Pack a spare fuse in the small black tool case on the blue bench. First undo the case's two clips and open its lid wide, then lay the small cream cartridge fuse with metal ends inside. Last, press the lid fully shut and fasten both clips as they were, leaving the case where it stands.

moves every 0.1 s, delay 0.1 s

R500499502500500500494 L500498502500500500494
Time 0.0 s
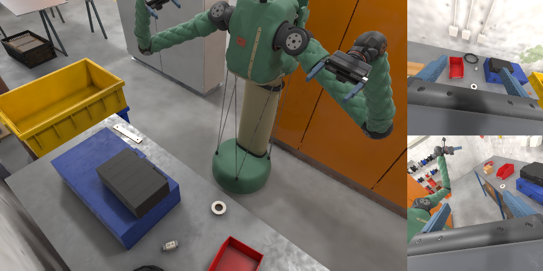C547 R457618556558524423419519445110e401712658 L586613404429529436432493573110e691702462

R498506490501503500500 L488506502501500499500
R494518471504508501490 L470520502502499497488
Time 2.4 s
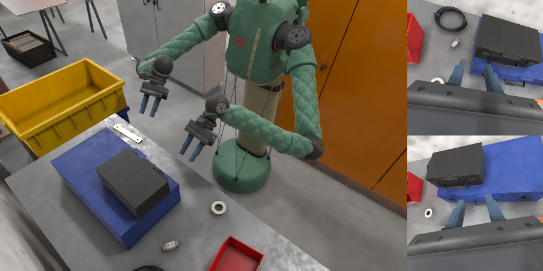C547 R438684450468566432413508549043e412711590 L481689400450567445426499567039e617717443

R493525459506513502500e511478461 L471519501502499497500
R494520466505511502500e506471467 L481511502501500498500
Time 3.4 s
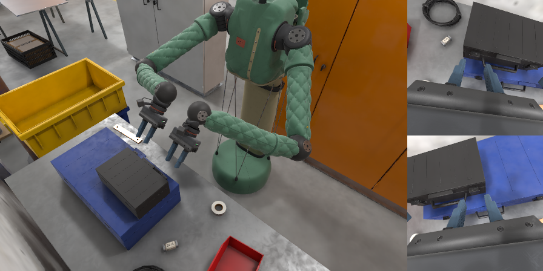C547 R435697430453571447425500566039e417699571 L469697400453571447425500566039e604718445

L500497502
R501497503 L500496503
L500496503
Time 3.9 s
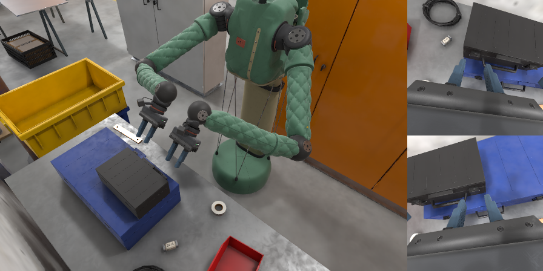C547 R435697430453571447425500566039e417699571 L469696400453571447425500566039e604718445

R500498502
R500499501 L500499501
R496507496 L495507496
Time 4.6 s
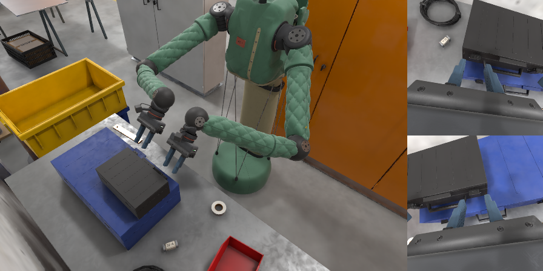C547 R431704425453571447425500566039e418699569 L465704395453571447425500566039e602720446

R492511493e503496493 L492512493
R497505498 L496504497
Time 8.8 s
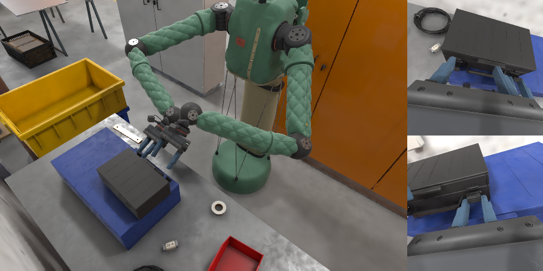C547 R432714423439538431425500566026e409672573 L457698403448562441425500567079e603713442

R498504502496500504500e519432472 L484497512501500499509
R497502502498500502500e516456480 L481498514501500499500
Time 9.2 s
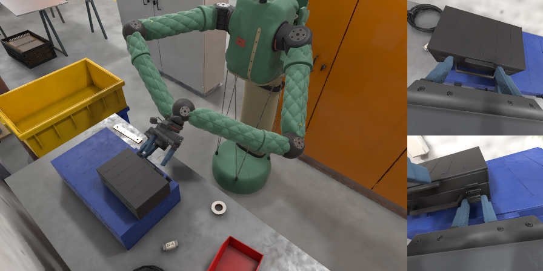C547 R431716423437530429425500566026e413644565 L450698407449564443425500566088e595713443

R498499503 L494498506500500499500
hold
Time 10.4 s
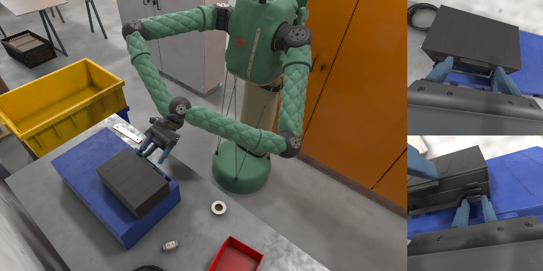C547 R431716424437531429425500567026e414643565 L448698409449564443425500566088e592712443

L494509496
L494508496
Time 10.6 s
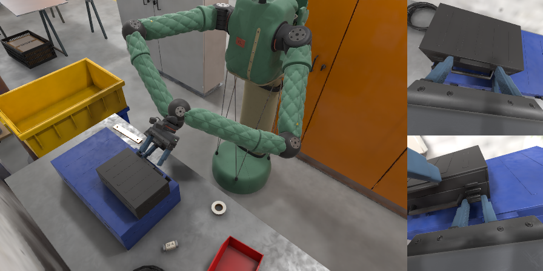C547 R431716424437531429425500567026e414643565 L447700407449564443425500566088e591713444

L495508496
L496508496
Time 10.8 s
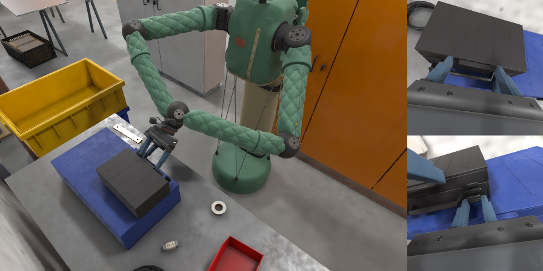C547 R431716424437531429425500567026e414643565 L446703406449564443425500567088e591714444

L497504498
hold
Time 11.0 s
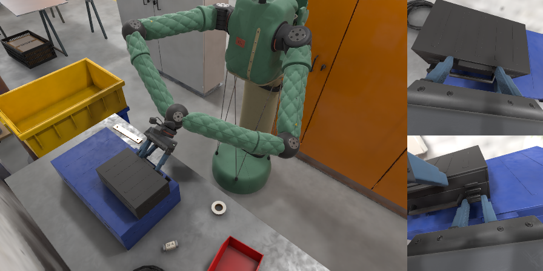C547 R431716424437531429425500567026e414643565 L445704405449564443425500567088e591714445

hold
L500499501500500500475
hold
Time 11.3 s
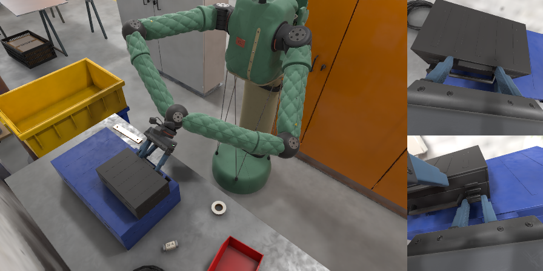C547 R431716424437531429425500567026e414643565 L445704405449564443425500567088e591714445

hold
hold
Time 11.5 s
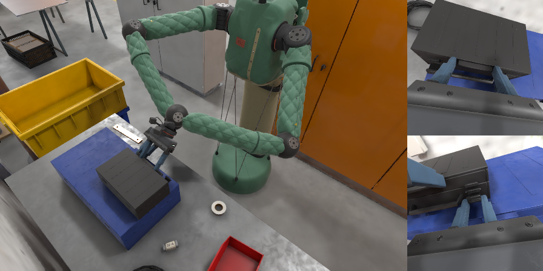C547 R431716424437531429425500567026e414643565 L445704405449564443425500567072e590714445

L500498500
L500494500
L499489499
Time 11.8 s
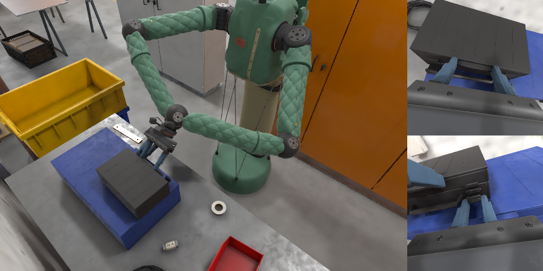C547 R431716423437531429425500567026e414643565 L445704405449564443425500567072e590714445

L497480498499500501500
L495471495498500502500
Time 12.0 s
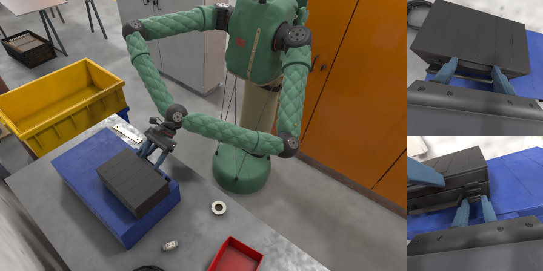C547 R431716423436531429425500567026e414643565 L444703405449565443426500567072e589712444

L490459490497500503500
L484452484497499503500
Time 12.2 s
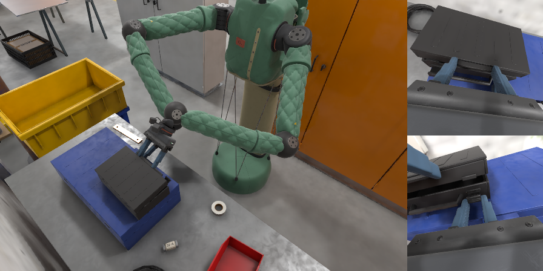C547 R431716423437531429425500567026e414643565 L444698404449564443426500567072e588711444

L479451478497499503500
L474454473497500503500
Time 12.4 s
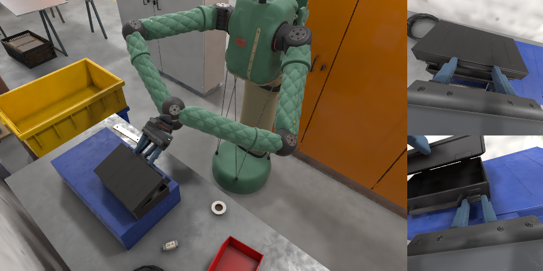C547 R431716423437531429425500567026e414643565 L441689401448562442426500567072e585706443

L471462469497500503500
L468467466497499503500
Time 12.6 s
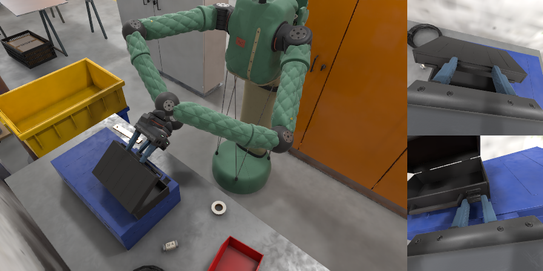C547 R431716423437531429425500567026e414643565 L436680395447560441426500567072e579700442

L466475463497499503500
L465482462496500503500e462468507
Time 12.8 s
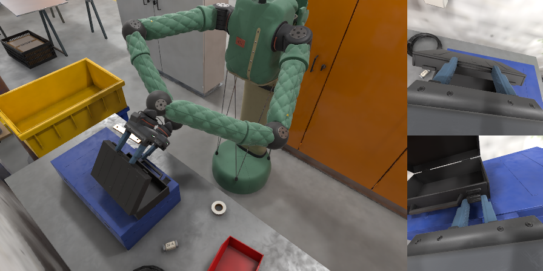C547 R431716423437531429425500566026e414643565 L429673388446559440426500567072e572694442

L464490461496499504500e463466508
L464497460e459467513
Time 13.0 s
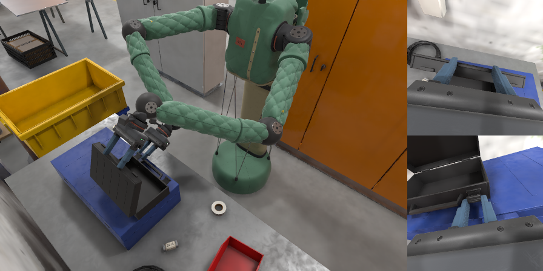C547 R430716423437531429425500566026e414643565 L422670380445557439426500567072e566688443

L468503465497500503500
L473507471497500503500e461479517
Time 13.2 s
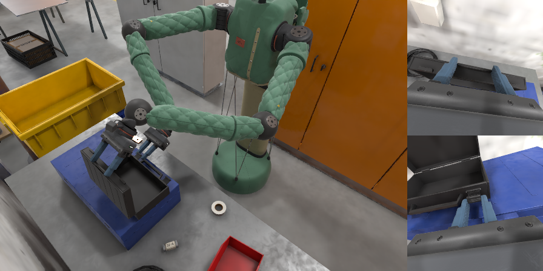C547 R430716423437531429425500566026e414643565 L414670371444554437425500567072e559681444

L479509478e466478515
R501498502500500500510 L486507483498500502514e470482515
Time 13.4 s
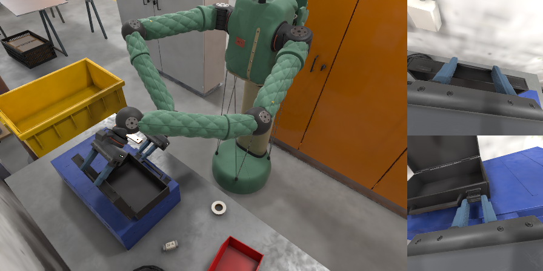C547 R430716423437531429425500566026e414642565 L408672365443553437425500567072e553678446

R501498502500500500509 L493503491
hold
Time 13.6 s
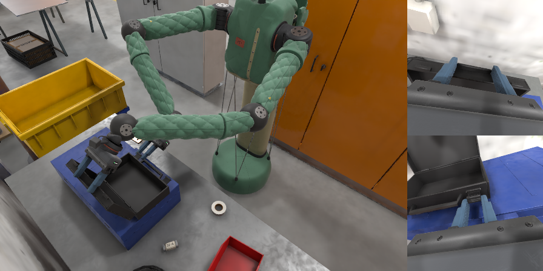C547 R430716424437531429425500566026e414642565 L404674360443551436425500567085e549674448

hold
R502498502 L502496502
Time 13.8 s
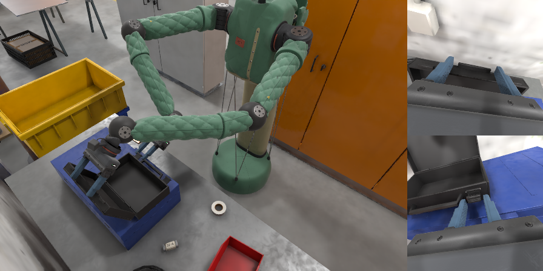C547 R430716424437531429425500566035e414642565 L404675360443551436425500567086e549674448

R507495508 L504485505
R512493515500499500492 L510475508500501500494
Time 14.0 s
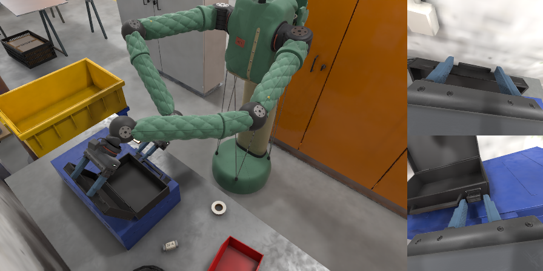C547 R431716424437531429425500566035e414642565 L404674360443551436425500567086e549674448

R511494516502494498500 L528479507502505497500
R506498513505488497493e491493516 L545495501504509494495
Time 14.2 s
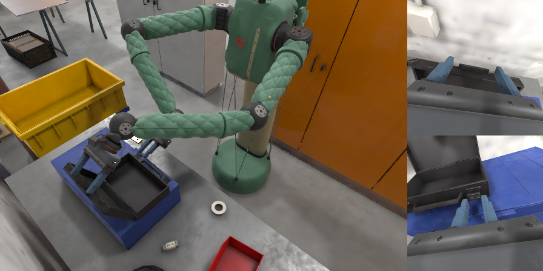C547 R434715427438531428424500565027e412641568 L407669361442551436426500567080e555673445

R502499511507485497500 L555510493505511493500
R503501510507484497492 L551521491505511493497
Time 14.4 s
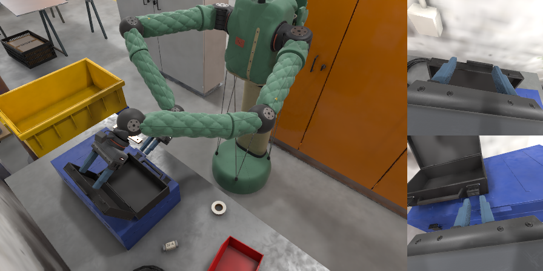C547 R434715430446536424418499557020e409638573 L417669361441556442431502572075e565676440

R501501511506484496500 L547529488504509494500
R501502512506484496495 L542533488504508495496
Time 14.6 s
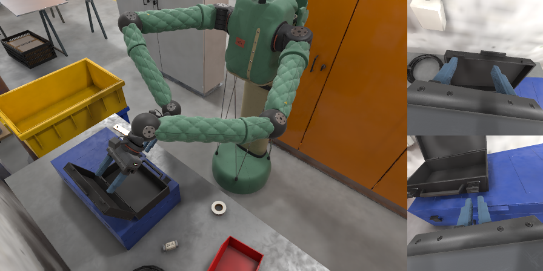C547 R435715431453539421414498551012e408637576 L425672360439559447435502576072e570677439

R500501513507484496500e491499518 L540538487503507496500
R501500512506485496500e491502518 L538536487503506496497
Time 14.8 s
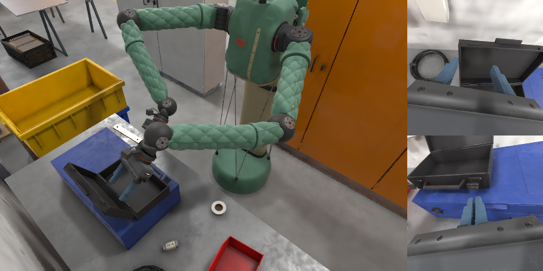C547 R435716433463544418409499541004e405635581 L434679357439563452440503580068e578681437

R501499508504491497500e494507510 L537538487502505496500
Re499506500 L537538487502505497500
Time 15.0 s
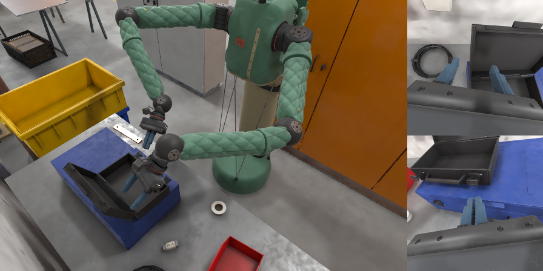C547 R435716435473549417405499531004e402634586 L442687354439565455443502582065e585684436

R501499501500499500500 L536540487503506497500
R501499501 L535542488503506496496
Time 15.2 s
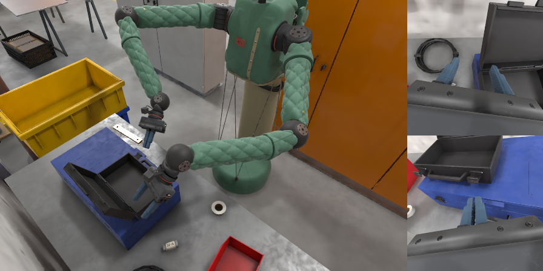C547 R435716436476550417404500528004e402635588 L450695351439567458446503584065e592688435

L534544491503506496500
R500498502 L532544495503506496500
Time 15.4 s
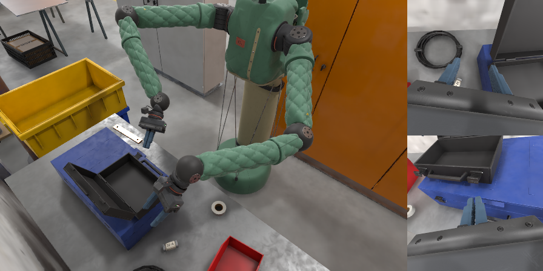C547 R435716436476550417404500527004e402635588 L457705348439570463450502587061e597691435

L529546499503508495500
L525546502503508495500
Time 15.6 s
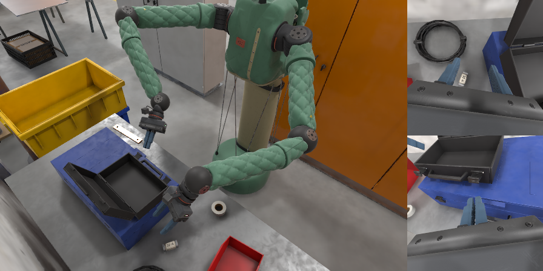C547 R435716436476550417404500527004e401635588 L465717347439573468455501589061e604696436

R500499502 L521544504503508495500
L518537503503506496500
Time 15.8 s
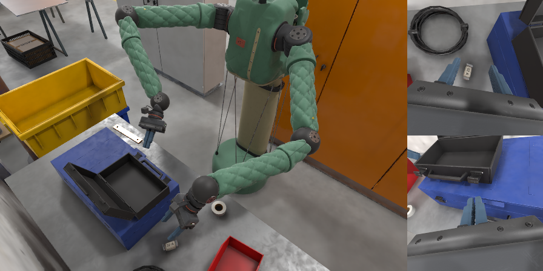C547 R435716436476550417404500527004e401635588 L469724347440575472459501591061e606698436

L514526503502505497500
L508514503501503498500
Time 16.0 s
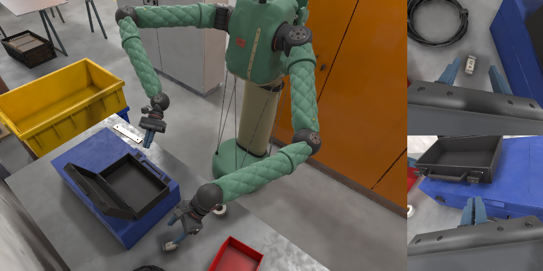C547 R435716436476550417404500527004e401635588 L473733347441577477464500593061e607701437

L504505503
L501500502500500499500
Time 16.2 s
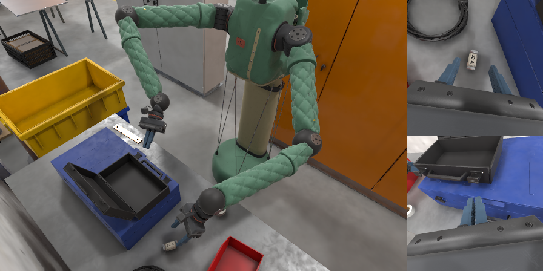C547 R435716436476550417404500527004e401635588 L475737347441578479466500594061e608702437

hold
hold
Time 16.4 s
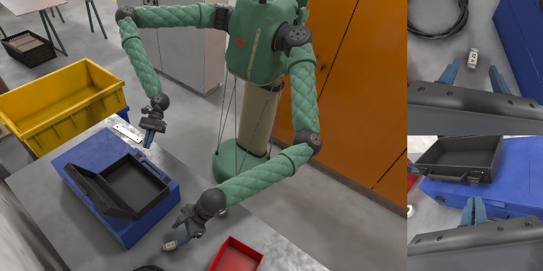C547 R435716436476550417404500527004e401635588 L475737347442579479466500594061e608702437

hold
hold
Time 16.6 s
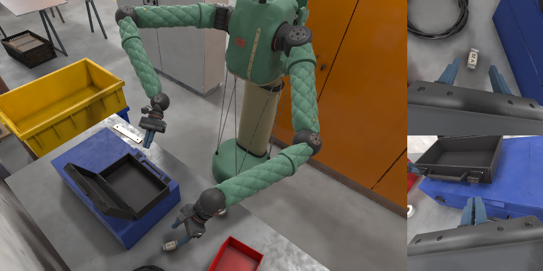C547 R435716436476550417404500527004e401635588 L475737347442579479466500594061e608702437

L500498502
L499498502
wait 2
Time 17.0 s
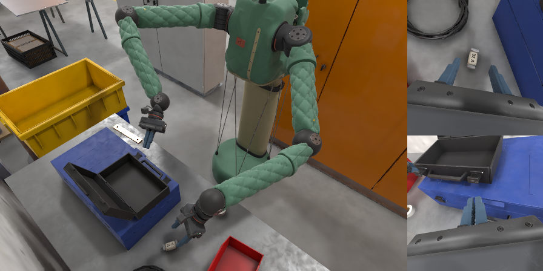C547 R435716436476550417404500527004e401635588 L475737347442579479466500594061e608702437

L500497502
hold
L498503500500499500496
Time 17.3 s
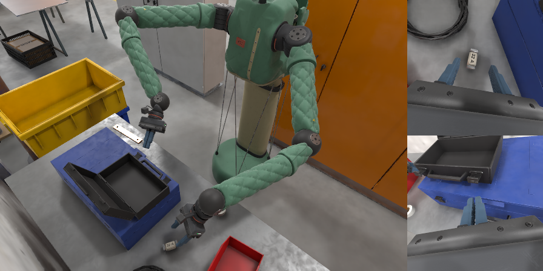C547 R435716436476550417404500527004e401635588 L474737348442579479466500594061e608702437

L493512498500497500500
L488520496500496500493
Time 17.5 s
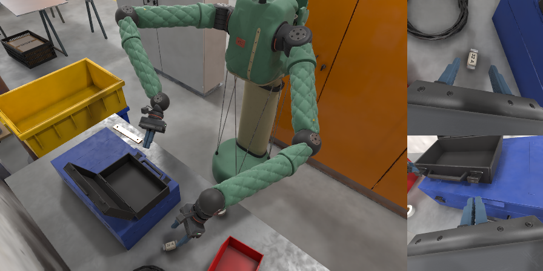C547 R435716436476550417404500527004e401635588 L474739347442579479465500594057e606702437

L486521495500495500500
L489520496500496500500
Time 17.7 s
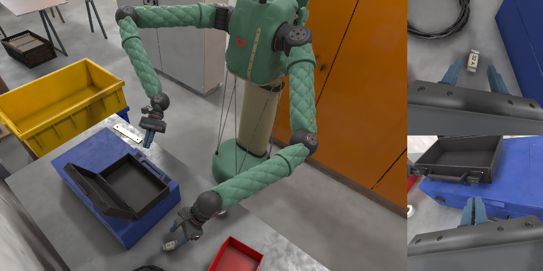C547 R435716436476550417404500527004e401635588 L472742346443579478463500593054e604703438

L494515498
L497512500
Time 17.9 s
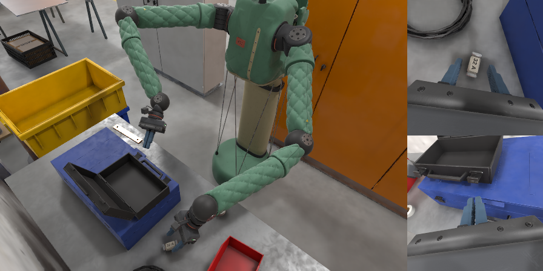C547 R435716436476550417404500527004e401635588 L469747345444579476460499592054e600704439

L498510501
L499507501
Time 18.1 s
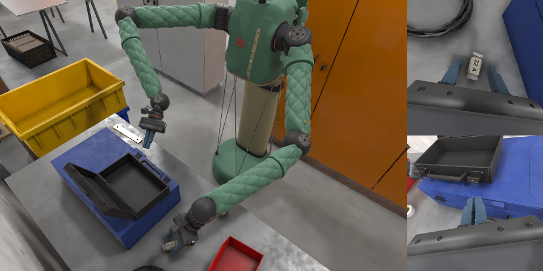C547 R435716436476550417404500527004e401635588 L469750344444579476460499592054e599705439

L499503502
hold
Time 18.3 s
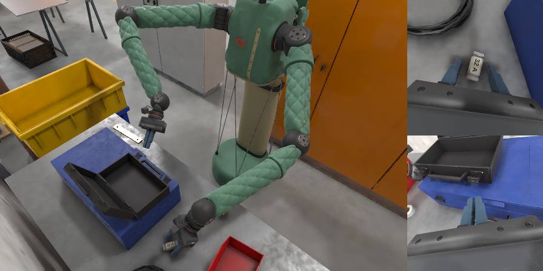C547 R435716436476550417404500527004e401635588 L468752344444579476460500592054e598706440

hold
L500497501499500500461
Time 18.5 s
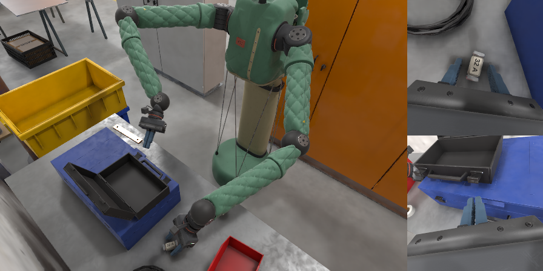C547 R435716436476550417404500527004e401635588 L468753344444579476460500592054e598706440

hold
hold
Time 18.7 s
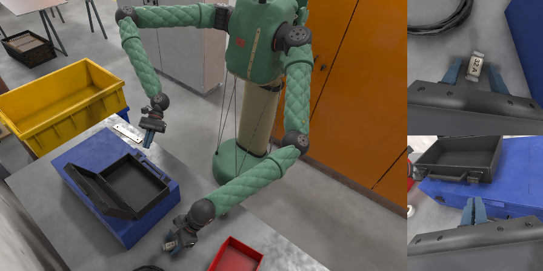C547 R435716436476550417404500527004e401635588 L468753344444579475460500592046e598706440

hold
hold
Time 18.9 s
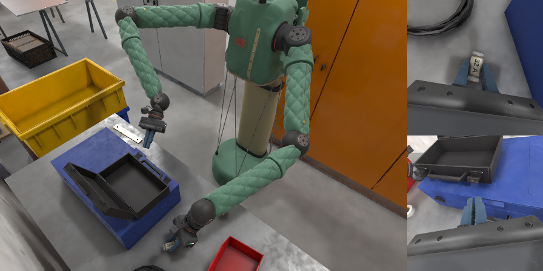C547 R435716436476550417404500527004e401635588 L468753344444579475460500592024e598706440

hold
L500491502
L500479502
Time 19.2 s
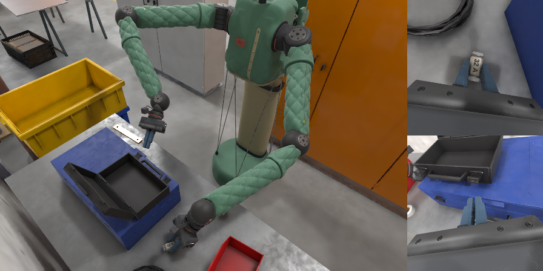C547 R435716436476550417404500527004e401635588 L468753344444579475460500592024e598706440

L498463506500498500500
L494451513500495500500
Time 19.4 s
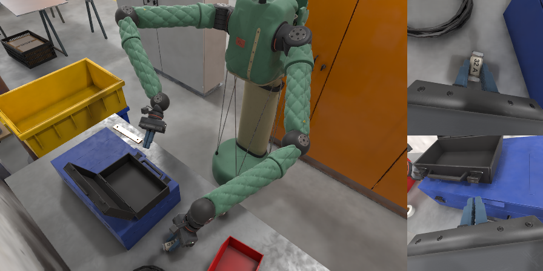C547 R435716436476550417404500527004e401635588 L468750344444579475460500592024e598705439

L490445518500494500500
L488442520500493500500
